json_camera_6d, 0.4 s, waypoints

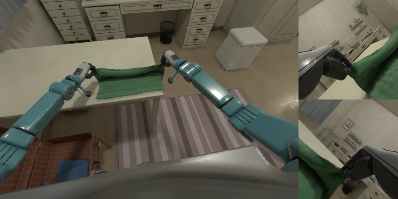R 81 -215 716, -28 -3 96, -36 -92 -13, 0, tips 15 38 125, 21 50 126, 4 47 124. L -308 -150 697, 11 -8 99, -15 98 9, 0, tips 15 -51 120, 22 -54 124, 3 -52 123. Base. Head -10 58. Camera 1391, 0 -53 -85
{"right": {"position": [0.081, -0.215, 0.716], "rotation": [-0.890, 0.385, -0.242, -0.362, -0.922, -0.135], "gripper": 0.000, "thumb": [0.015, 0.038, 0.125], "index": [0.021, 0.050, 0.126], "middle": [0.004, 0.047, 0.124]}, "left": {"position": [-0.308, -0.150, 0.697], "rotation": [0.983, 0.155, -0.096, -0.147, 0.985, 0.091], "gripper": 0.000, "thumb": [0.015, -0.051, 0.120], "index": [0.022, -0.054, 0.124], "middle": [0.003, -0.052, 0.123]}, "base": [0.000, 0.000, 0.000], "head": [-0.173, 1.012]}

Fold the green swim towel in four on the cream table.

{"right": {"position": [0.085, -0.189, 0.706], "rotation": [-0.884, 0.396, -0.249, -0.368, -0.917, -0.153], "gripper": 0.000, "thumb": [0.020, 0.078, 0.102], "index": [0.018, 0.022, 0.110], "middle": [0.005, 0.036, 0.117]}, "left": {"position": [-0.306, -0.127, 0.688], "rotation": [0.980, 0.171, -0.104, -0.160, 0.982, 0.101], "gripper": 0.000, "thumb": [0.020, -0.075, 0.105], "index": [0.019, -0.031, 0.112], "middle": [0.005, -0.044, 0.119]}, "base": [0.000, 0.000, 0.000], "head": [-0.173, 1.011]}
